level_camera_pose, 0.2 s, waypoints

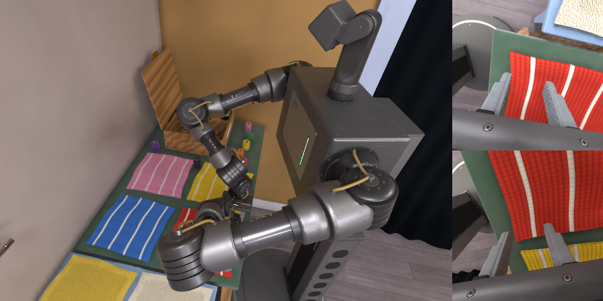R 86 918 659, 0 100 0, -98 0 21, 45. L 47 918 471, 0 100 0, -98 0 21, 45. Base. Camera 969, 4 65 76, 100 -6 0
R521729415500600500402500521045 L512729368500600500402500521045 B500500500

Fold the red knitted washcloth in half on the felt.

R521733414500600500402500521045 L511734368500600500402500521045
